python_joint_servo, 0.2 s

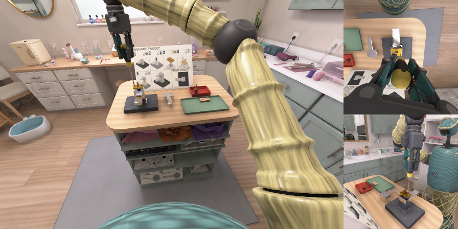R joints 116 2 94 62 111 107 -104, 768 160 304, 0 0 -100, 22 98 0, 30. Torso joints 504. Base. Camera 132 -34 463, 76 -2 -65, -4 -100 -2
arm.servo_j([2.023, 0.036, 1.644, 1.078, 1.934, 1.872, -1.812])
arm.gripper.move(0.030)
torso.move(0.504)
base.move(0.000, 0.000, 0.000)

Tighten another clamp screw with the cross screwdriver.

arm.servo_j([2.022, 0.040, 1.647, 1.087, 1.932, 1.871, -2.200])
arm.gripper.move(0.021)
